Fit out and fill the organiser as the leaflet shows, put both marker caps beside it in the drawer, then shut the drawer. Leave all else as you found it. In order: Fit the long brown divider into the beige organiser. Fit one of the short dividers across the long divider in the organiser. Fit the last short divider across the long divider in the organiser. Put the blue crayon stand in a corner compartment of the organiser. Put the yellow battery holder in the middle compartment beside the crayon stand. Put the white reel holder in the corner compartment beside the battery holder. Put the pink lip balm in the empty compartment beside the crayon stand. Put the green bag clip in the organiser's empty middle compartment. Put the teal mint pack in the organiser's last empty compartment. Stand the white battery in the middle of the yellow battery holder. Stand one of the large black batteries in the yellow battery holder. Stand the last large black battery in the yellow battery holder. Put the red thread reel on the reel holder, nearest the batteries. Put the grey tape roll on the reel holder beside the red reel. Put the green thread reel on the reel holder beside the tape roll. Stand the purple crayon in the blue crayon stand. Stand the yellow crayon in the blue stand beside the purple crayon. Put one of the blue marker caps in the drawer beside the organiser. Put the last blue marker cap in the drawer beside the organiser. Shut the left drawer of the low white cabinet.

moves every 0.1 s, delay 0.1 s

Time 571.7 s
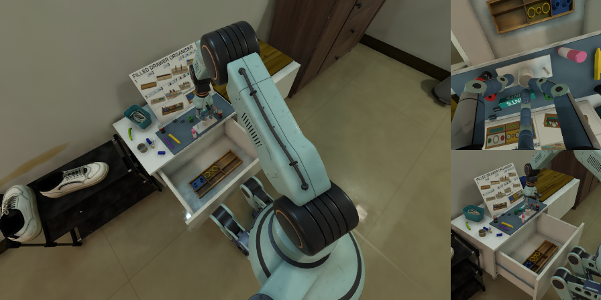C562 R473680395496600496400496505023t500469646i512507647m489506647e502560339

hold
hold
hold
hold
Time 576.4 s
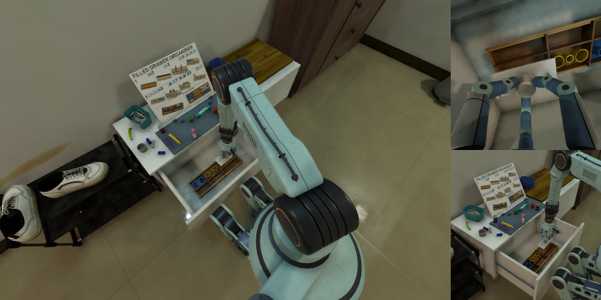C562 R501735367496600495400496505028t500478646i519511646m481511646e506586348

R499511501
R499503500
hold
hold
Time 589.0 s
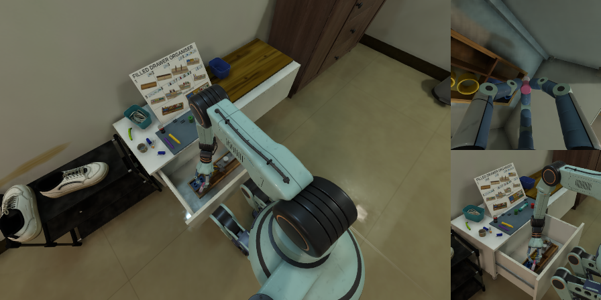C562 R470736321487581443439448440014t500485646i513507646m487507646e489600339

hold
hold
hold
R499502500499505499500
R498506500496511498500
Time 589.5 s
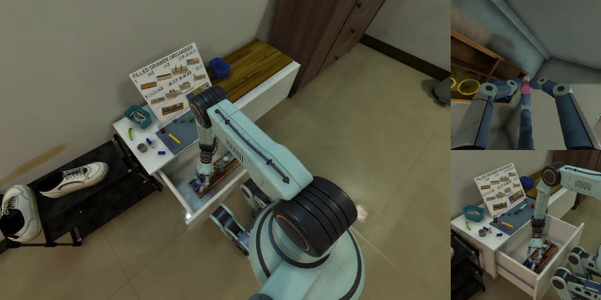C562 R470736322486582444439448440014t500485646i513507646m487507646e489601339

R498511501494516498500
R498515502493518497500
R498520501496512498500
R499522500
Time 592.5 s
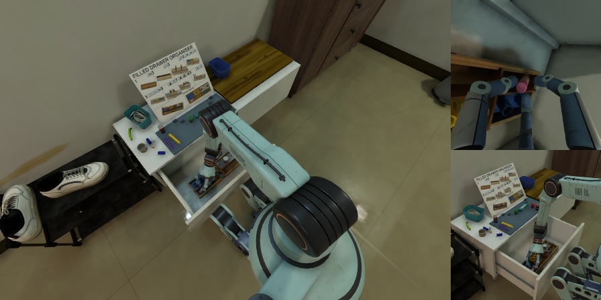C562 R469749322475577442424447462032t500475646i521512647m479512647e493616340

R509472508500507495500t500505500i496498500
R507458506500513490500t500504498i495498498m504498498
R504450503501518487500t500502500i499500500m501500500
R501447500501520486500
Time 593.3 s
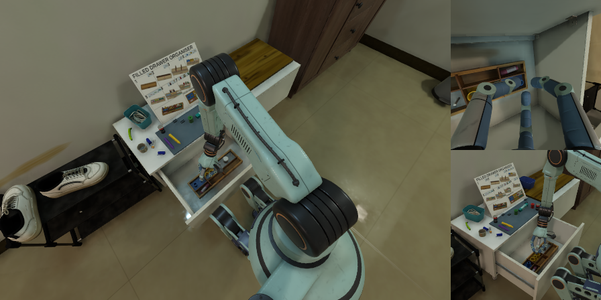C562 R473714326475586457404471498021t500481647i516509647m484509647e493574339

R488451504508523491500
R478455509509524493500
R468464514509524496500
R461472517510525498500
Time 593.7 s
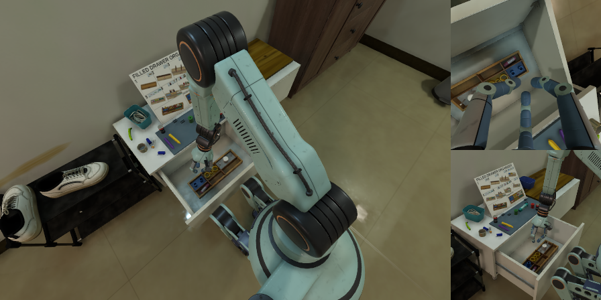C562 R467692328475594476406482530021t500481647i516509647m484509647e494549326

R456480519509524500500
R453486521508523502500
R452492522507523503500
R451495522506522504500
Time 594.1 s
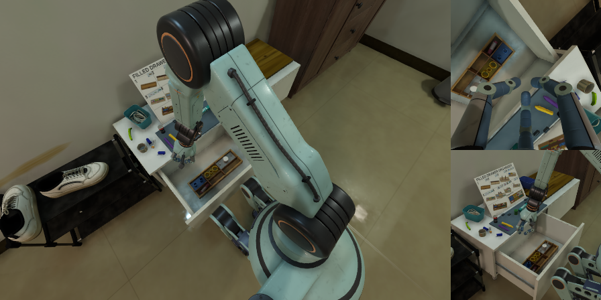C562 R449683337471596499422477559021t500481647i516509647m484509647e490542317

R451498523506522505500
R450499523505522506500
R450500524504522507500
R449499524504522509500
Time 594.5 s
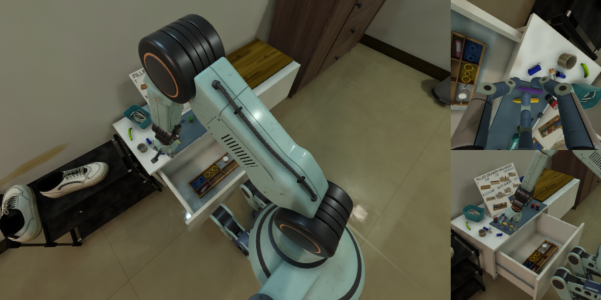C562 R428682347467593518448467579021t500481647i516509647m484509647e482547313

R449499524504522510500
R448499525504523511500
R449500525503523512500
R450501523502523513500
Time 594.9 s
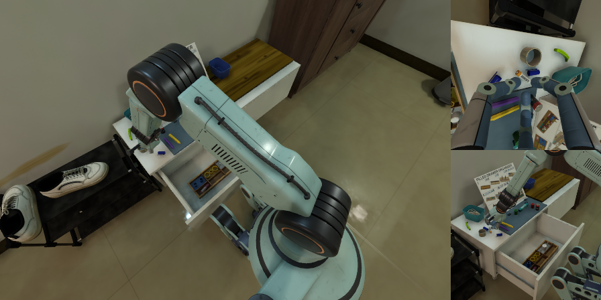C562 R406682357464587534483458589021t500481647i516509647m484509647e474557312

R449502524502524515500
R450503524502524517500
R452506523501525519500
R457510520501524518500
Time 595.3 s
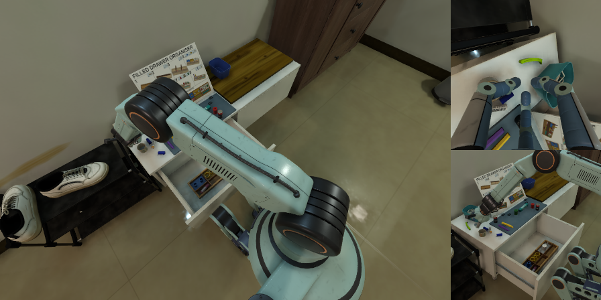C562 R385682368461578549524457587021t500481647i516509647m484509647e466573309

R474516512501516512500
R491518504500507506500
R499512502500503503500
hold
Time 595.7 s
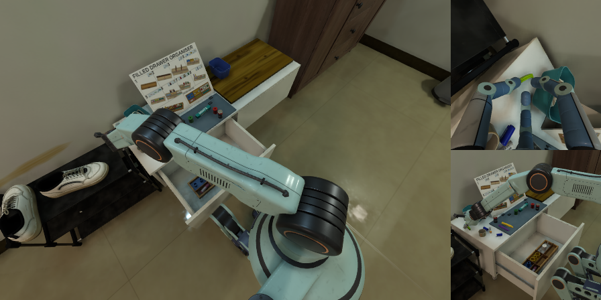C562 R373687373462571559552464577021t500481647i516509647m484509647e462591307

hold
hold
hold
R501507501
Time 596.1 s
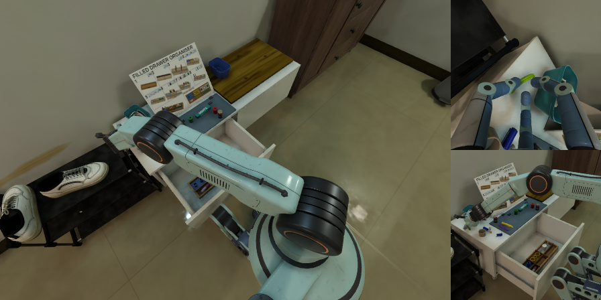C562 R373688373461571559553465577021t500481647i516509647m484509647e461593307

R503514502
R503517502
R502514502
R501508501
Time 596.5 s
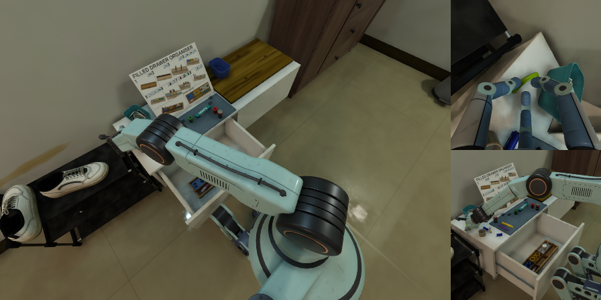C562 R374693374461571559553465577021t500481647i516509647m484509647e462597307

R500503500
hold
hold
hold
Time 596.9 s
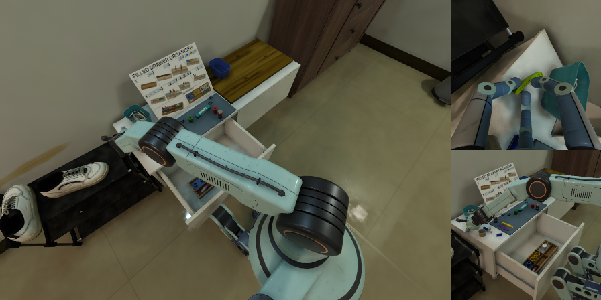C562 R375695374461571559553465577021t500481647i516509647m484509647e462599307

R500501500
R500502500
R500503500
R500500500
Rt500499500
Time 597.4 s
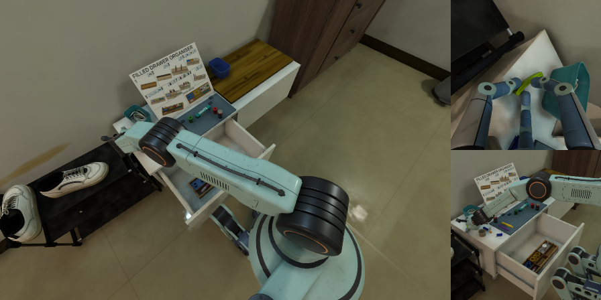C562 R374696374461571559553465577020t500482647i516509647m484509647e462599308

Rt500499500
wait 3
Rt500505500i495497500m505497500
hold
R500501500t500505500i495497500m505497500
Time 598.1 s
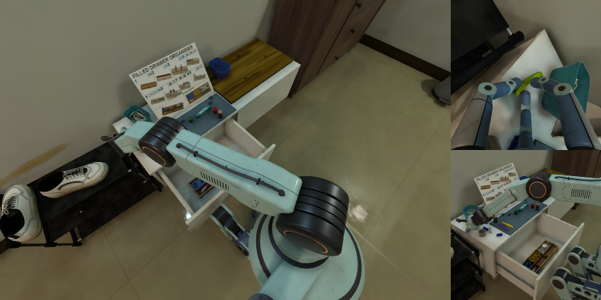C562 R375695374461571559553465577016t500484647i514508647m486508647e462599307

Rt500501500i498499499m502499499
R500501500t500504498i495497497m506497497
Rt500507496i491495495m509494494
R500501500t500509496i490494495m511493494
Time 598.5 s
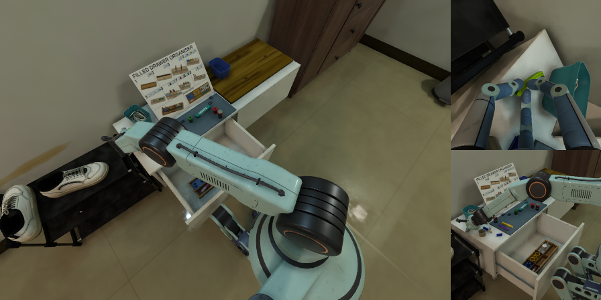C562 R375696374461571559553465577007t500487646i509505645m490507646e462599307

Rm509493494
Rt500507497i496497497m508492495
Rt500504498i499499499m505494496
hold
Ri499500500
Rm505493497
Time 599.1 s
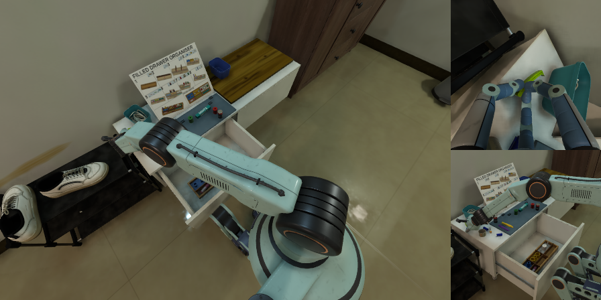C562 R375696374461571559553465577004t500488646i505503643m491507646e462599307

hold
hold
R500492500
R500481500501498499500
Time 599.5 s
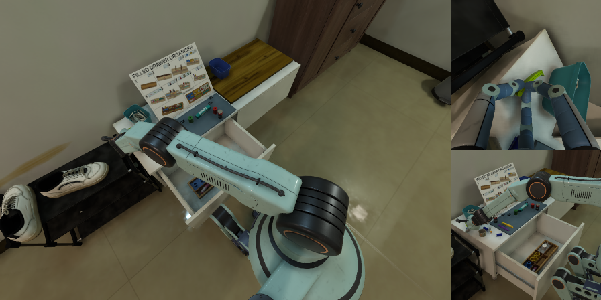C562 R375696374461571559553465577004t500488646i505503643m490507646e462599307

R502466500502493496500
R507456498503488492500i499499499m505493496
R523460494503483487500t500506497i498499498m506492495
R539473488502480483500i497498498m507491495
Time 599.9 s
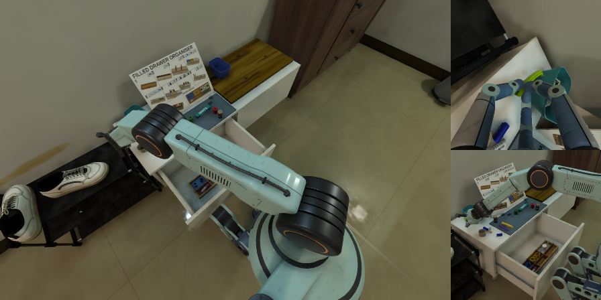C562 R376683374460571558543459580003t500488646i505503643m490506646e463585308

R549484485501481482500t500507497i496498498
R553491484500482483500
R553496484499483484500m508491494
R555498484498484485500t500507496
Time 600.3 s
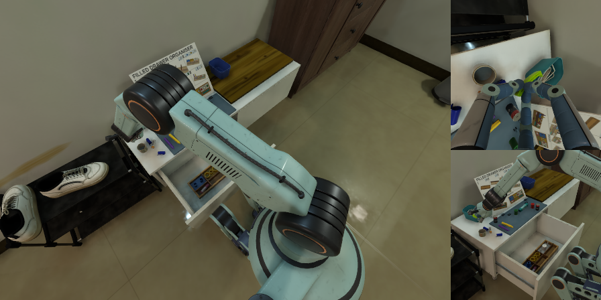C562 R395674368463579548508451587002t500488646i503502642m490506646e471561310

R554500483498485486500
R554500483498485487500
R554501483498485487500
R554501484497486488500
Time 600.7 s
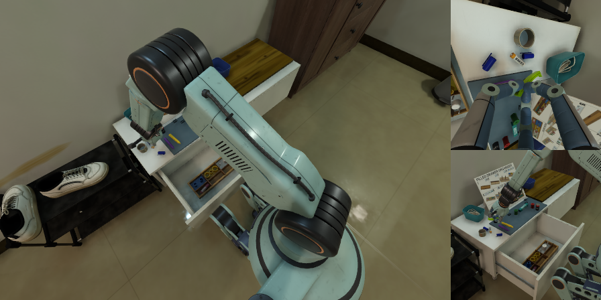C562 R418674360469587539477454586002t500488646i503502642m490506646e480548311

R554502483497486489500
R555502483497486490500
R555502483496486490500
R556503483496486490500
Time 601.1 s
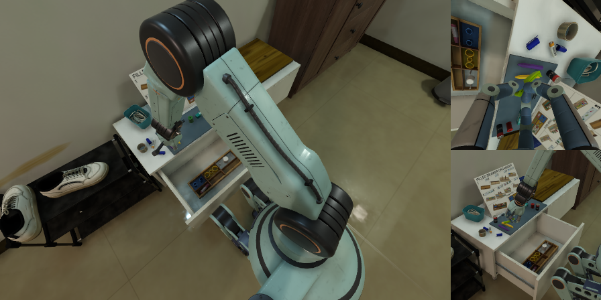C562 R441673353476592530452462579002t500488646i503502642m490506646e488539311

R556505482495486491500m507491495
R554508483494487492500
R546510486494488493500
R538512488495489494500
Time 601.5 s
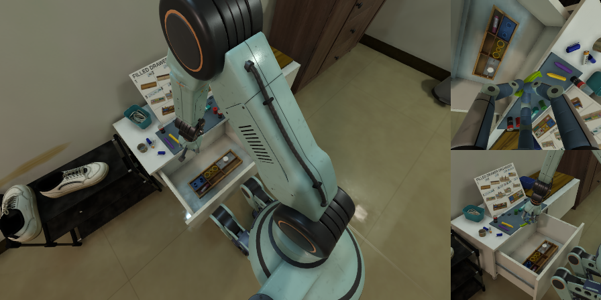C562 R463675346483597519433475570002t500488646i503502642m490506646e496533313

R535514488495490495500
R538523487494488495500
R539532488492485496500
R530542491491483498500
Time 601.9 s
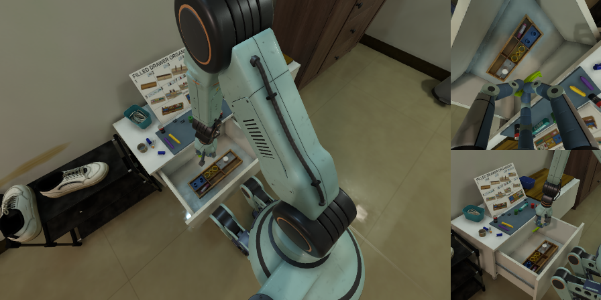C562 R480680340489599508420486558002t500488646i503502642m490506646e499534317

R519550494492482499500
R509553497493483500500
R503554500494484502500
R501555501495484503500
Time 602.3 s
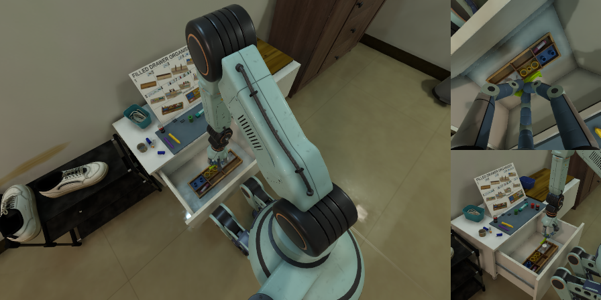C562 R489701337490599493407494537002t500488646i503502642m490506646e497552331

R500554501496484504500
R500552501497484505500
R500549502498486505500
R500539502499490504500
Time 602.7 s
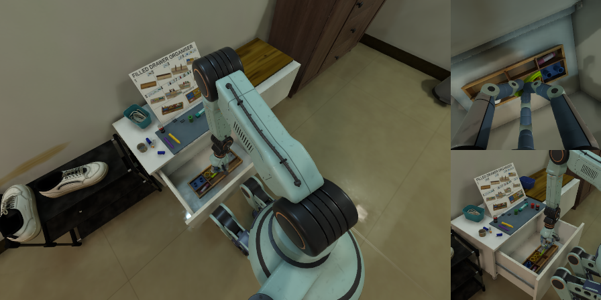C562 R489725337488598483401490514002t500488646i503502642m490506646e496577341

R499526501
R499513501500499501500
hold
hold
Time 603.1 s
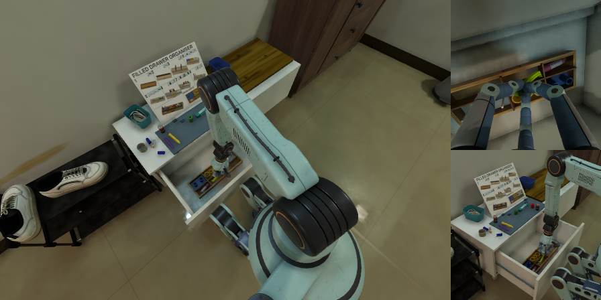C562 R489738337486597480401487505002t500488646i503502642m490506646e496590343

R500499500
hold
hold
R498503499499500498500
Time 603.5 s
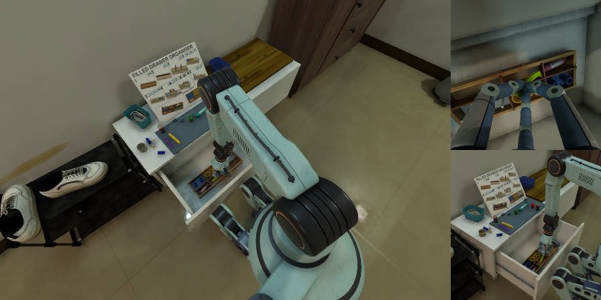C562 R489737337486597480401487505002t500488646i503502642m490506646e496590343

R497506498499500496500
R498511498499500496500
R498516498499500496500i498498498m507490495
R499519499
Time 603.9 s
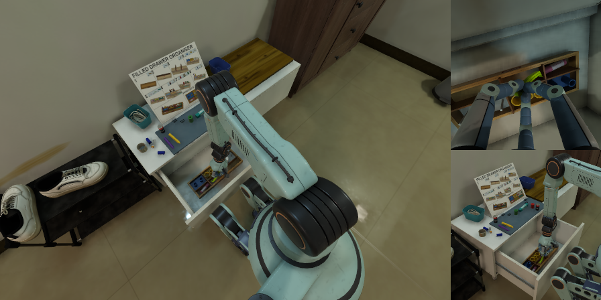C562 R488740337490597479401491505002t500488646i503502642m490506646e494593343

R500518500
R500514500
R500509500t500508496i498500499m508491494
R500504500
